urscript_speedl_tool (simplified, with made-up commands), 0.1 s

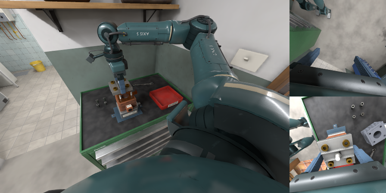R -117 264 376, 0 100 0, -44 0 90, 91. L -521 188 -157, 0 100 0, -70 0 -72, 110. Base. Head -46 42. Camera 463, 0 67 74, 100 0 0

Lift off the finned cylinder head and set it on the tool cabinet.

right: speedl(in_tool([0.122, -0.003, -0.006, 0.00, 0.00, 0.00]), a=5)
right: rq_move(66)
left: speedl(in_tool([0.000, 0.000, 0.000, 0.00, 0.00, 0.00]), a=5)
left: rq_move(0)
set_base([0.000, 0.000, 0.00])
set_head([0.00, 0.00])
